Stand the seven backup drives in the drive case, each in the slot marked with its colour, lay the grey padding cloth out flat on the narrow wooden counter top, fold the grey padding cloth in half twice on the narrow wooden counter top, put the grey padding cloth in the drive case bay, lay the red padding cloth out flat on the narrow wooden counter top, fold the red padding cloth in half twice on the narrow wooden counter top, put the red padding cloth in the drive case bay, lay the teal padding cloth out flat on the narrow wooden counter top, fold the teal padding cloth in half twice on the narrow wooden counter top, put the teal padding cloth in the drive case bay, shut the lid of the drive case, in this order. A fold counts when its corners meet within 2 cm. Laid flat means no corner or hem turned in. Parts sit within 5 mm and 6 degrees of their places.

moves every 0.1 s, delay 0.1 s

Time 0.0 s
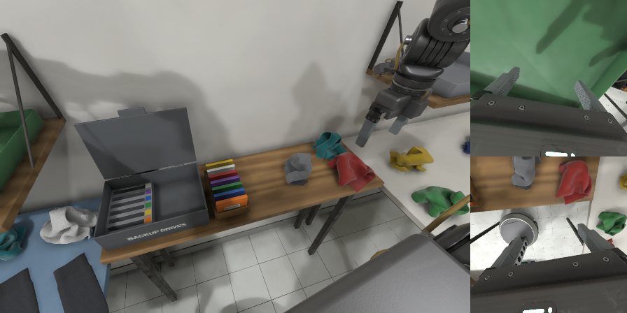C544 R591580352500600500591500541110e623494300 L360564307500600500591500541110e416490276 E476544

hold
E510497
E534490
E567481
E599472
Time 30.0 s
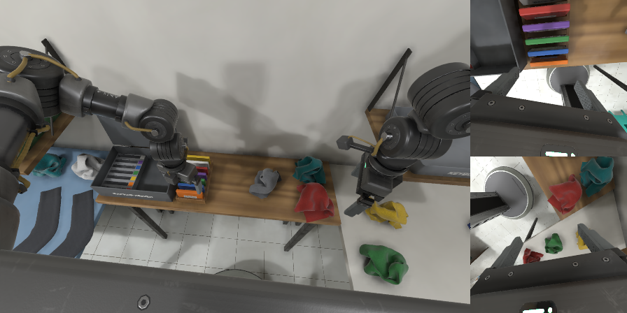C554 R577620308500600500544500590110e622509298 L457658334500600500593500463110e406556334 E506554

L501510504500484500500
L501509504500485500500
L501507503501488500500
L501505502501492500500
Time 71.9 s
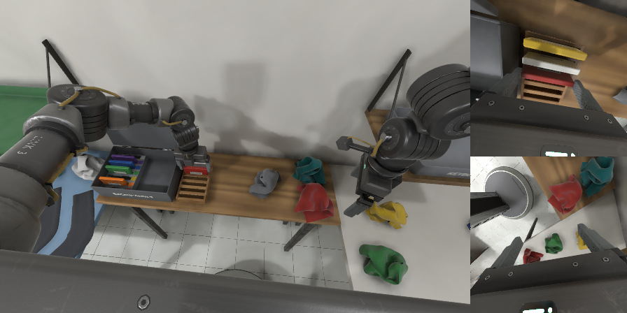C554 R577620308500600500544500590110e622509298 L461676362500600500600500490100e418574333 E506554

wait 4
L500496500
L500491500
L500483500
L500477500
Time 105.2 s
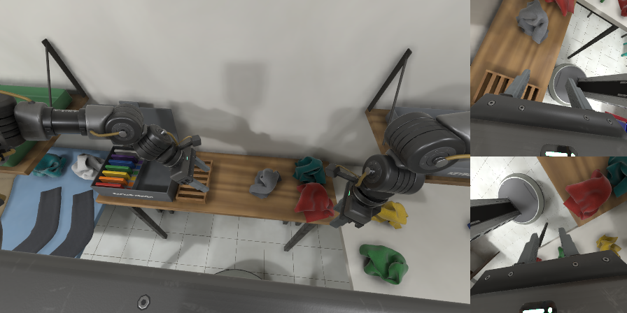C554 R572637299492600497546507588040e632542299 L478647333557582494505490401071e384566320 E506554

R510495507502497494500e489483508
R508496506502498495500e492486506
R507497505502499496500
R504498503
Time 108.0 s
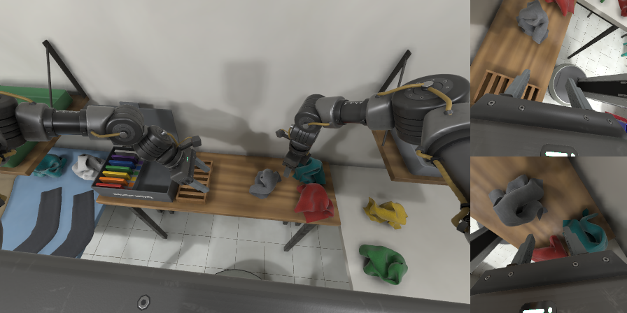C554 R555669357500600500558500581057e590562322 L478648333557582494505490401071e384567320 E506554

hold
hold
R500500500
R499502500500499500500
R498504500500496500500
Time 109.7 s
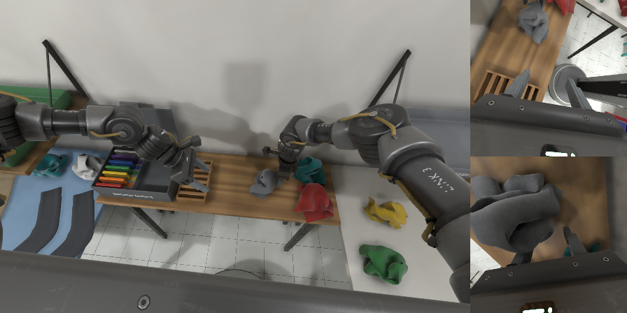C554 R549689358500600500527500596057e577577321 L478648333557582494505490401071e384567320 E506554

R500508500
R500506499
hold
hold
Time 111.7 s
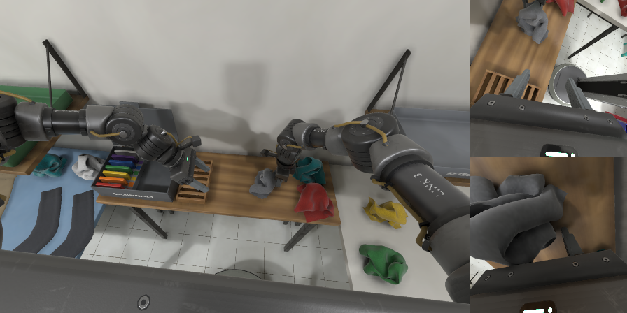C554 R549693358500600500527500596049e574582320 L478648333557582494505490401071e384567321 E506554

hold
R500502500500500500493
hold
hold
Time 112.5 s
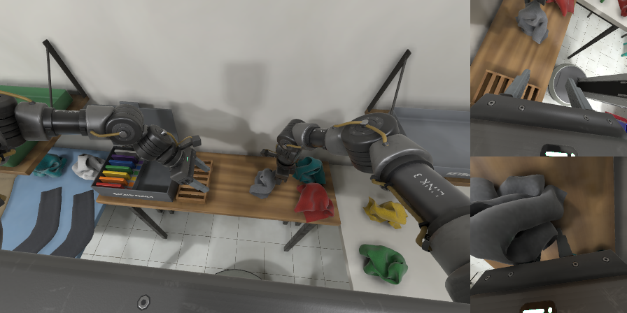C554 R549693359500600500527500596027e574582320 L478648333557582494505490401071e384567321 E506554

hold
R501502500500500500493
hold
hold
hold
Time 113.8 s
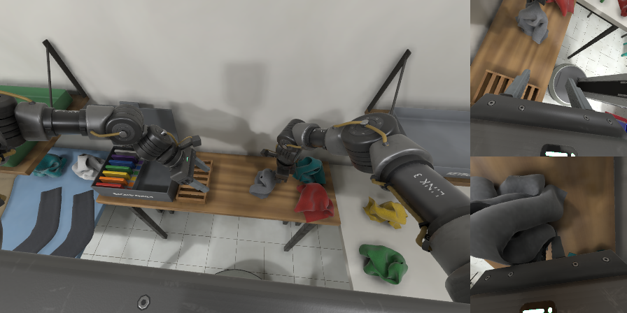C554 R548693359500600500527500596009e574582320 L478648333557582494505490401071e384567321 E506554

R501502500500500500495
R501502500500500500495
R501502500500500500495
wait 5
R499497500
R498490500
R496480500
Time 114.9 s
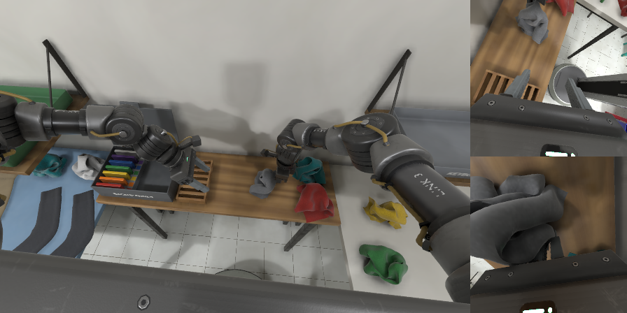C554 R548692358500600500527500596008e575581320 L478648333557582494505490401071e384567320 E506554

R495473498
R494468498
R494465498
R493465498
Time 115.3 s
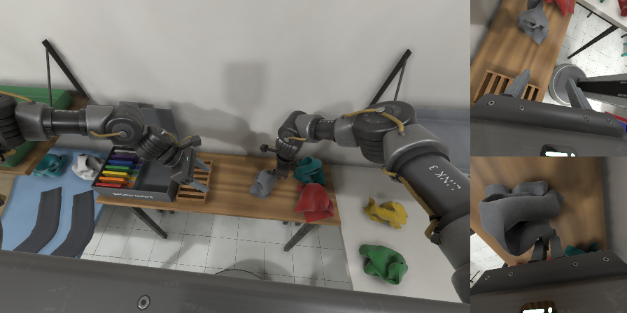C554 R547683358500600500527500596008e579575322 L478648333557582494505490401071e384567320 E506554

R494465497500500501500
R494464495500499503500e515474503
R494463493500498505500e519472501
R494461491501498507500
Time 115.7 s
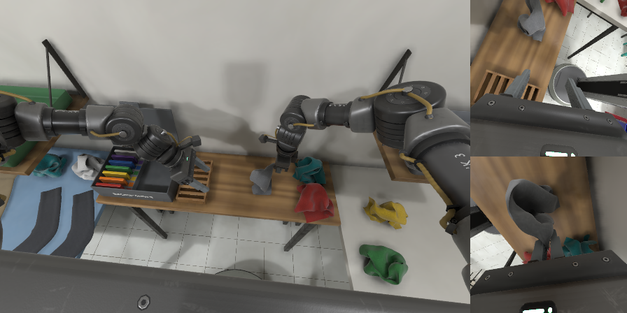C554 R544668356498600501527500596008e584564323 L478648333557582494505490401071e384567320 E506554

R494460489501498508500
R495461488501497509500
R494460488501497510500
R494460488501497510500
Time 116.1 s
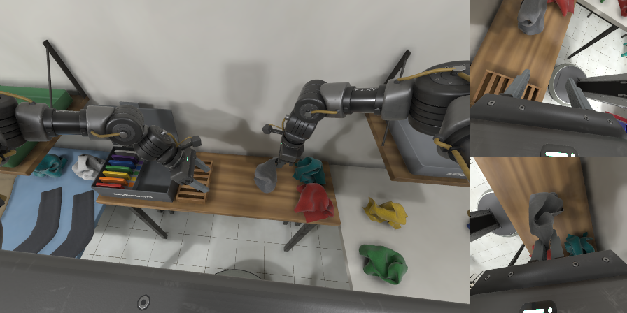C554 R541652352488599502523500597008e595554322 L478648333557582494505490401071e384567320 E506554

R494459488501496510500e527478490 Le500501500
R494459488502496509500e525478489
R494459488502497509500e524479488
R494459488501497510500
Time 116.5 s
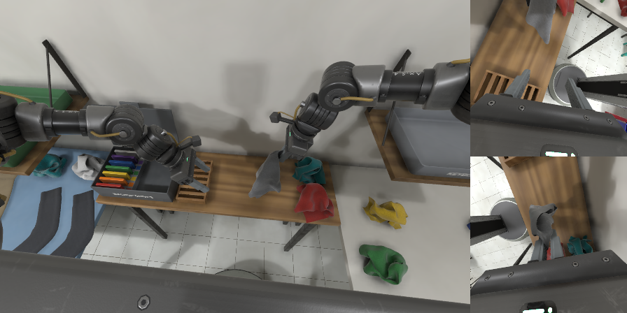C554 R539635348475597504518501598008e606545317 L478648333557582494505490401071e384567320 E506554

R494459487501497510500
R494460488501497510500
R494459488502497509500
R495462489501497509500
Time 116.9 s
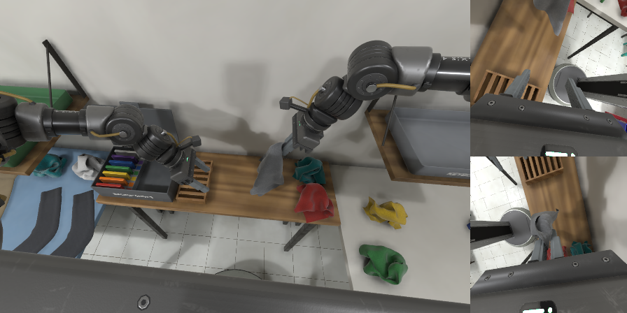C554 R536619343462592505514501599008e616539312 L478648333557582494505490401071e384567320 E506554

R495466490501497508500
R496475492501498506500
R497483495501499504500
R499492498
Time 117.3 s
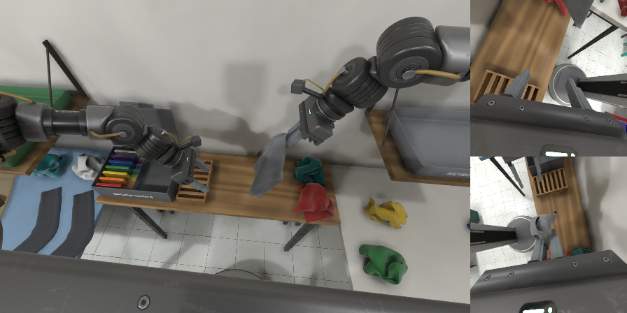C554 R534605339452587505511500599008e622535307 L478648333557582494505490401071e384567320 E506554

Re500496499
hold
hold
hold
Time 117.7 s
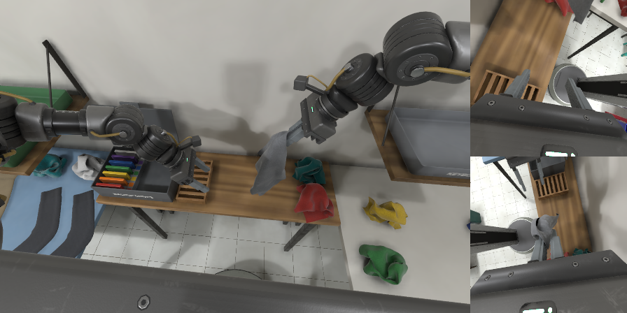C554 R534603338450587505510500599008e623534306 L478648333557582494505490401071e384567320 E506554

hold
hold
hold
hold
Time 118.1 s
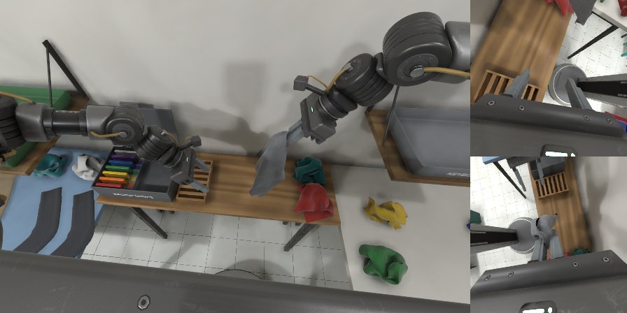C554 R534603338450587505510500599008e623534306 L478648333557582494505490401071e384567320 E506554

hold
hold
hold
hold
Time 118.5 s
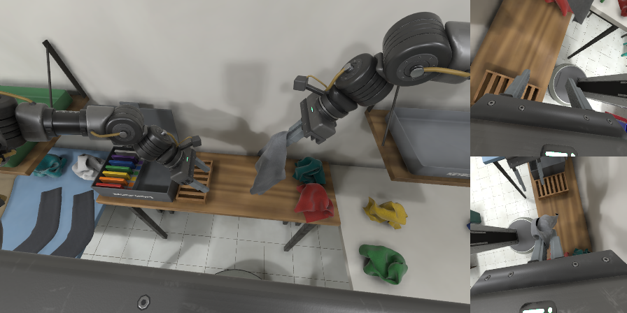C554 R534603338450587505510500599008e623534306 L478648333557582494505490401071e384567320 E506554

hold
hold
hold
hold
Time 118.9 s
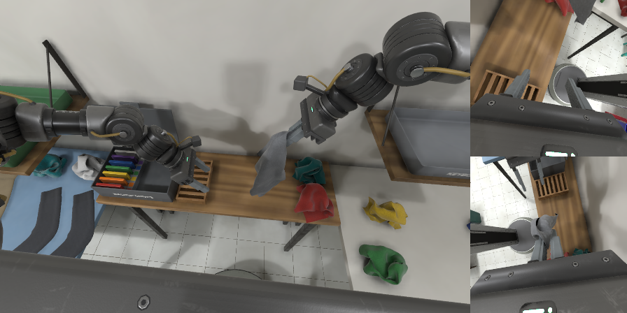C554 R534603338450587505510500599008e623534306 L478648333557582494505490401071e384567320 E506554

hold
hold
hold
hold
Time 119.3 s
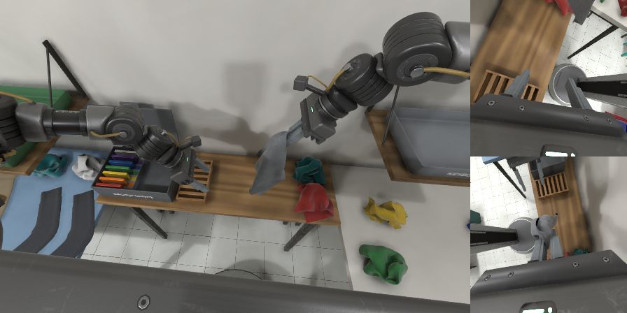C554 R534603338450587505510500599008e623534306 L478648333557582494505490401071e384567320 E506554

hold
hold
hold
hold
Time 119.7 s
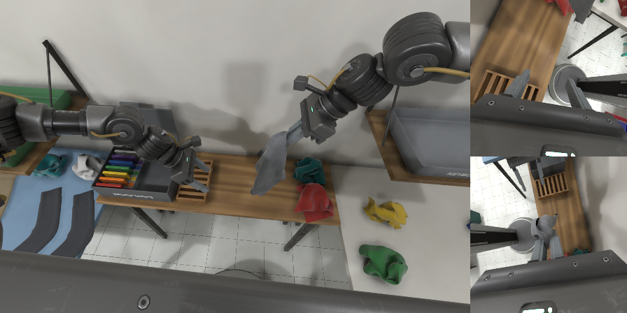C554 R534603338450587505510500599008e623534306 L478648333557582494505490401071e384567320 E506554

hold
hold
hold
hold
L502499501500501498500
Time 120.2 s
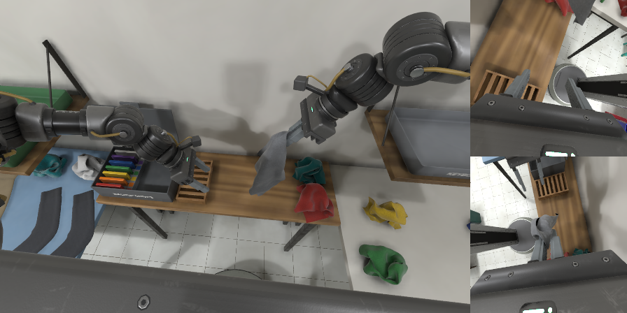C554 R534603338450587505510500599008e623534306 L478648333557582494505490401071e384567320 E506554

L504498503501501495500
L507496506501501490500
L509495508501501486500
L511493509501502484500
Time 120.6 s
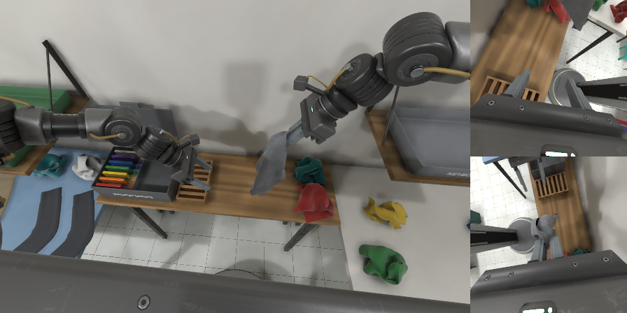C554 R534603338450587505510500599008e623534306 L480647335565576494502490400071e382569319 E506554

L512493510502502483500
L512493510502502483500
L512492510502502482500
L512492510502502482500e501513496
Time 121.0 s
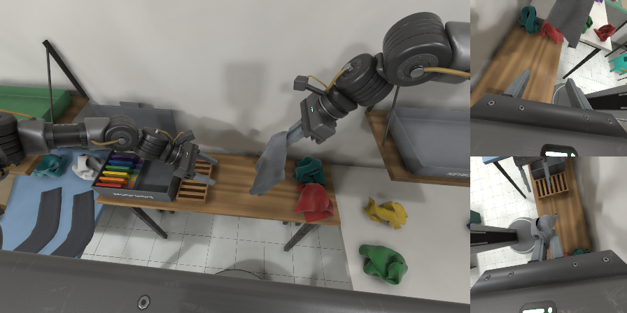C554 R534603338450587505510500599008e623534306 L485644339580559493497493400071e380574315 E506554

L511492510501502482500e503516496
L511492510501502483500e506518497
L511492510502502483500e507520496
L510492510502501483500e509519498
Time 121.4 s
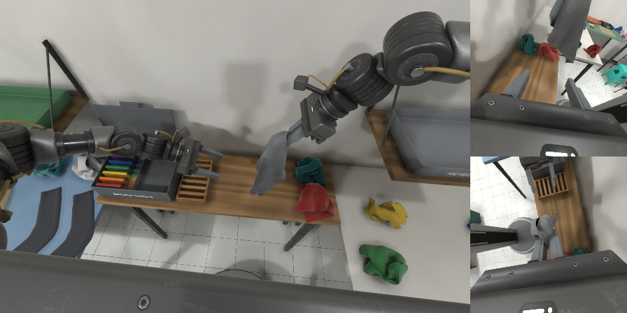C554 R534603338450587505510500599008e623534306 L490641343592538492493496400071e381581314 E506554

L509493509501501484500e509519497
L507495506501501488500
L504496504501501492500
hold
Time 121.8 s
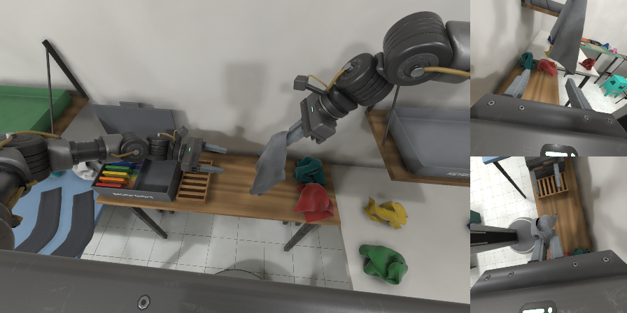C554 R534603338450587505510500599008e623533306 L493638347598520490490500400071e385588313 E506554

hold
hold
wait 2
L504498500500501499491
L507496500500503499484
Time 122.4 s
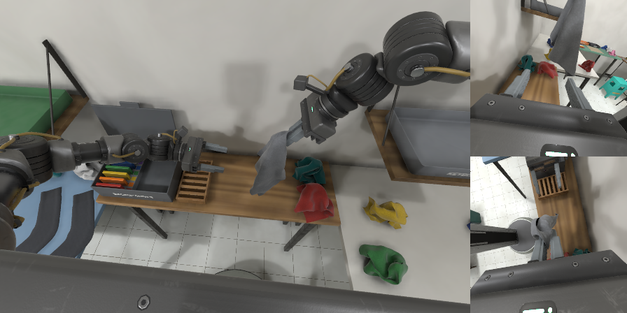C554 R534603338450587505510500599008e623533306 L493638347598518490490500401071e385589313 E506554

L513492501500505498500
L517490502499506498484
L520488501499507498500
L520487501500508498493
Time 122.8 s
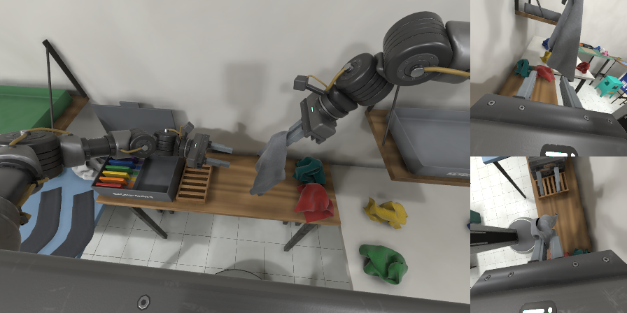C554 R534603338450587505510500599008e623533306 L499634347597515483483499401047e390589316 E506554

L520486501500508497500
L520486502499508497496
L520487502499508497500
L519489501499507498500
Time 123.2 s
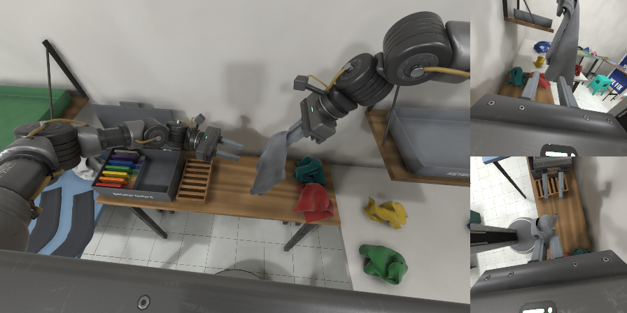C554 R534603338450587505510500599008e623533306 L507629348595511472472500404036e398588321 E506554

L514491500500505499500
L509494500500504499500
L504497500
hold
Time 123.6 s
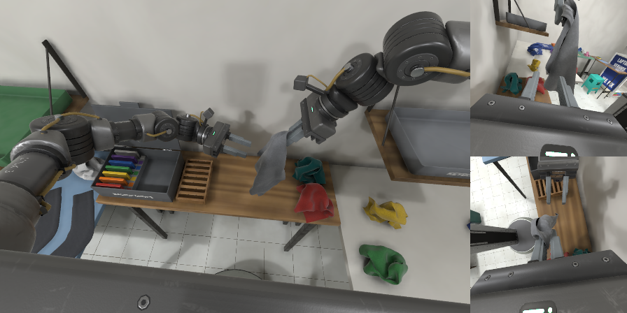C554 R534603338450587505510500599008e623533306 L512626348593509465465500406036e406586325 E506554

hold
hold
hold
hold
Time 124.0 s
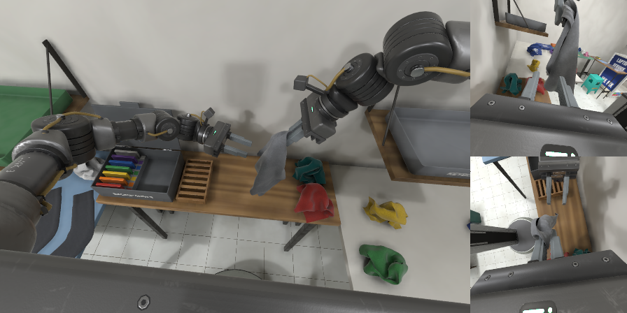C554 R534603338450587505510500599008e623533306 L513626348593509465465500406036e406586325 E506554

hold
hold
hold
hold
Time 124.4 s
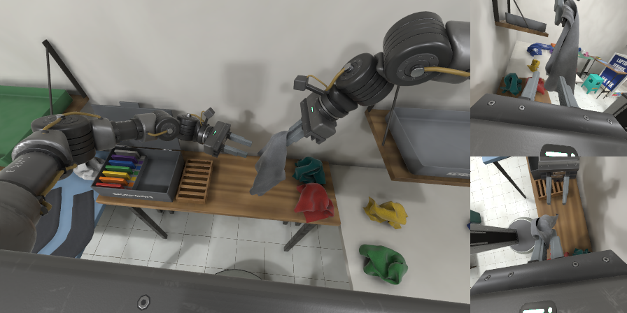C554 R534603338450587505510500599008e623533306 L513626348593509465465500406036e406586325 E506554

hold
hold
hold
hold
hold
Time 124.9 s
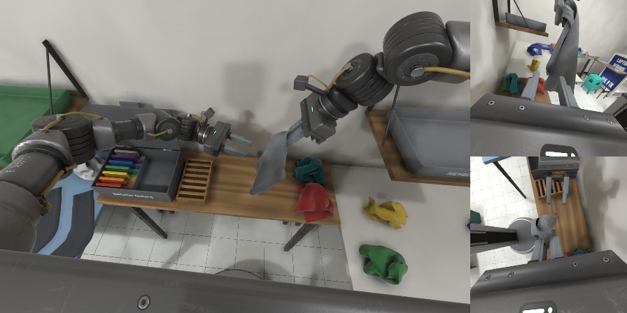C554 R534603338450587505510500599008e623533306 L512626348593509465465500406036e406586325 E506554

hold
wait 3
L502500500500499500495
L504500500500497500492
L508500499500494500500
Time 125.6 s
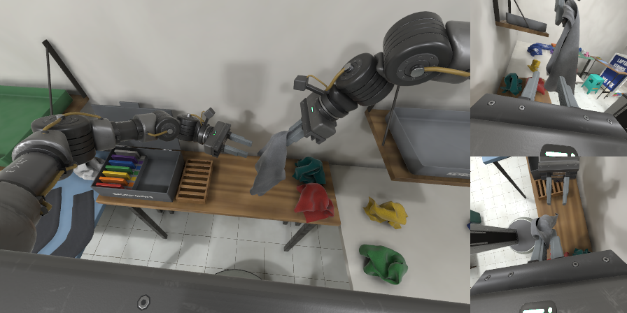C554 R534603338450587505510500599008e623533306 L513626348594509466466500406036e406587325 E506554

L511500498500493500500
L512500498500493500500
L512500498500494500500
L511500498
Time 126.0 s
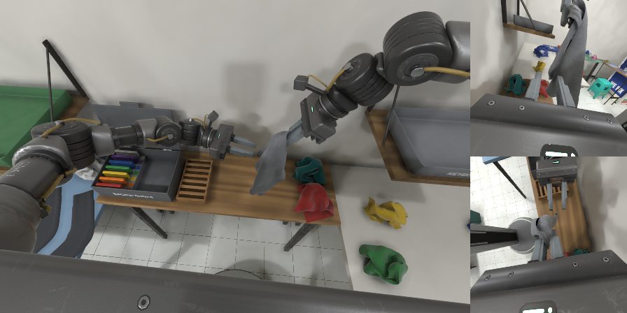C554 R534603338450587505510500599008e623534306 L518626348596509474474500403028e405589324 E506554

L511500497
L511500497
L511500497
L508500498
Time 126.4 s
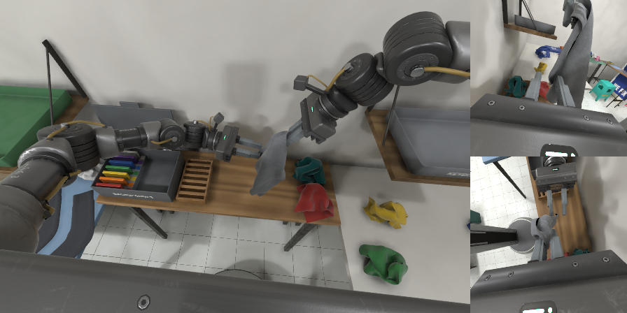C554 R534603338450587505510500599008e623533306 L522626347597509476476500403028e407591323 E506554

L505500499
L502500499
hold
hold
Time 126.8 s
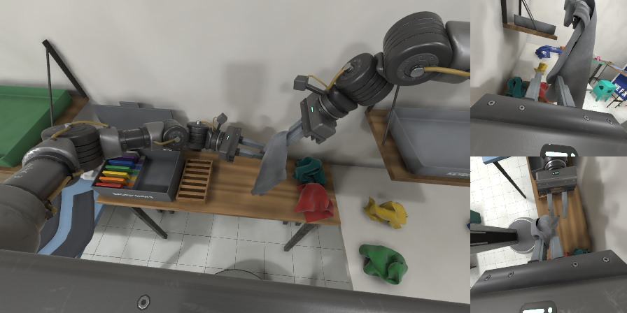C554 R534603338450587505510500599008e623533306 L524626346597509476476500403028e408592324 E506554

hold
hold
hold
hold
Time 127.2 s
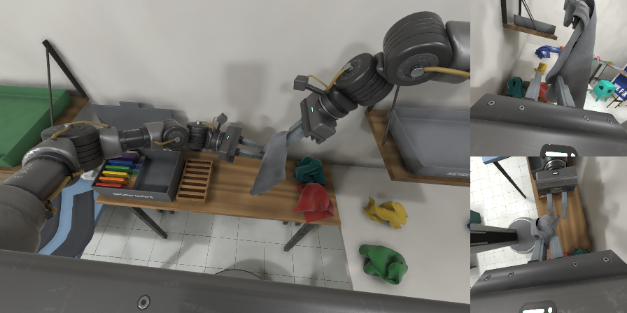C554 R534603338450587505510500599008e623533306 L524626346597509476476500403028e408592324 E506554

hold
hold
hold
hold
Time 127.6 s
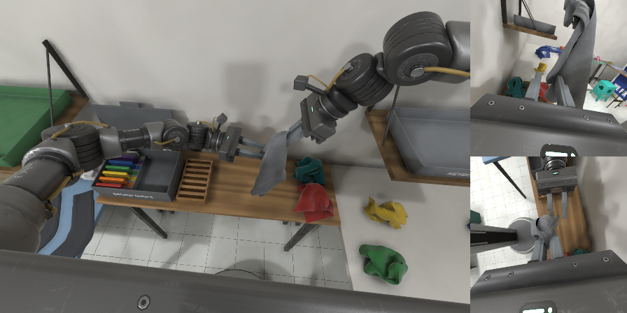C554 R534603338450587505510500599008e623533306 L524626346597509476476500403028e408592324 E506554

hold
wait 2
L501500499
L502501499
L503502499
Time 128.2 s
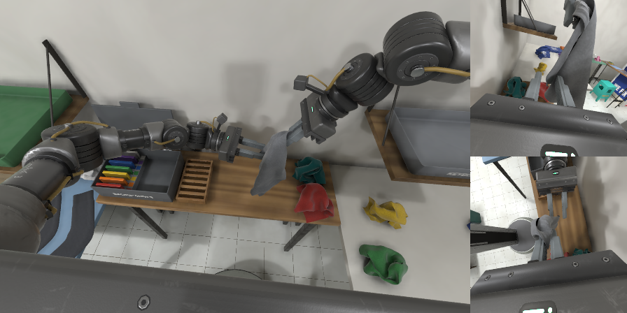C554 R534603338450587505510500599008e623533306 L524626346597509476476500403028e408592324 E506554

L503502500
L502501499
hold
hold
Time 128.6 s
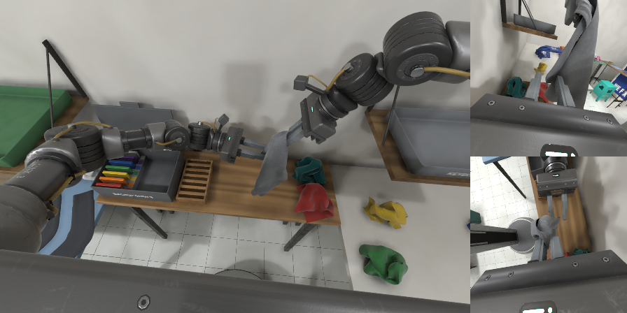C554 R534603338450587505510500599008e623533306 L525627346597509476476500403028e410592324 E506554

L500500500
hold
L500500500500500500472
hold
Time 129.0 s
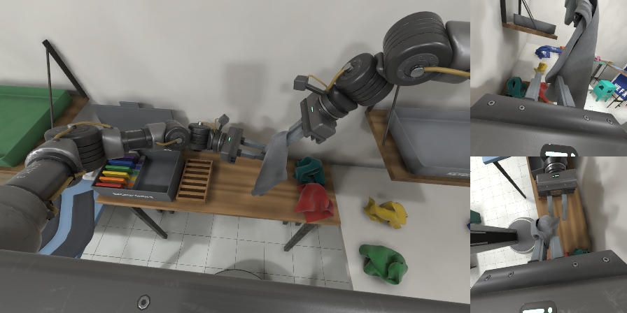C554 R534603338450587505510500599008e623533306 L525627346597509476476500403028e410592324 E506554

hold
hold
hold
hold
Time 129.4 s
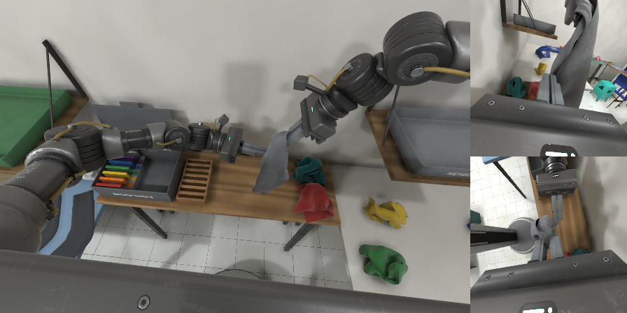C554 R534603338450587505510500599008e623533306 L525627346597509476476500403002e410592324 E506554

hold
hold
hold
hold
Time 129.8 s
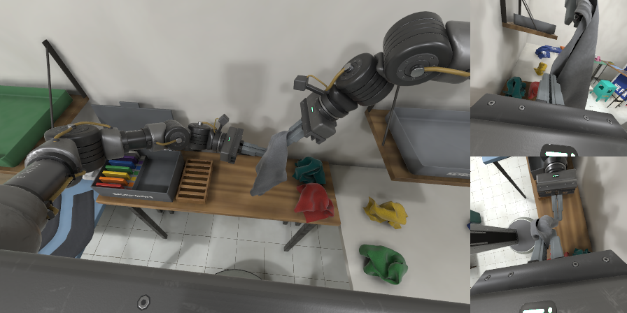C554 R534603338450587505510500599008e623533306 L525627346597509476476500403002e409592324 E506554

hold
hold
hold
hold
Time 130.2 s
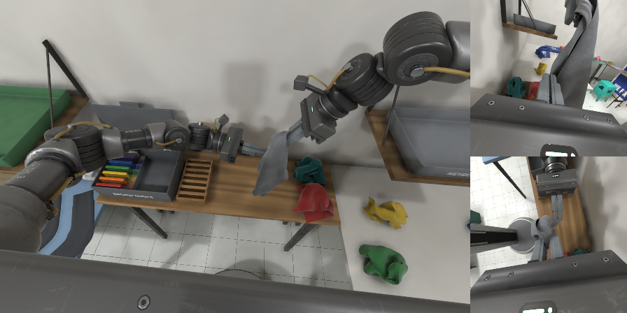C554 R534603338450587505510500599008e623533306 L525627346597509476476500403002e409592324 E506554

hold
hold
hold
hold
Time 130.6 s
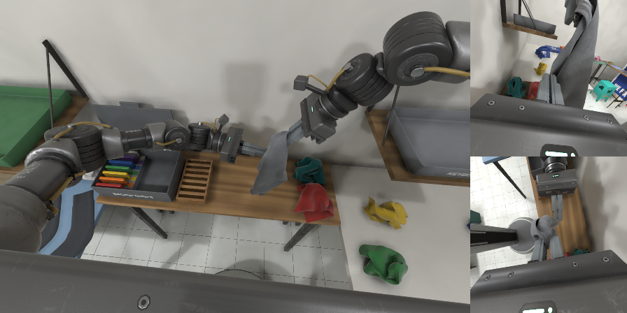C554 R534603338450587505510500599008e623533306 L525627346597509476476500403002e409592324 E506554

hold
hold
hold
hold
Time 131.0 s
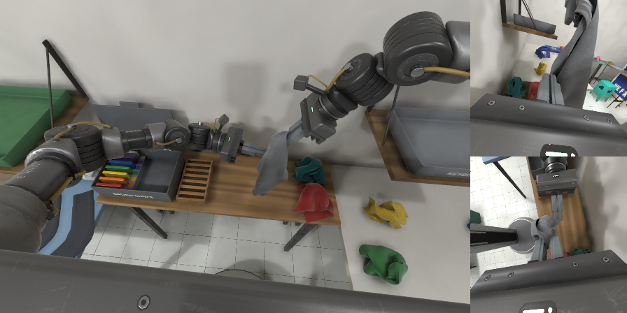C554 R534603338450587505510500599008e623533306 L525627346597509476476500403002e409592324 E506554

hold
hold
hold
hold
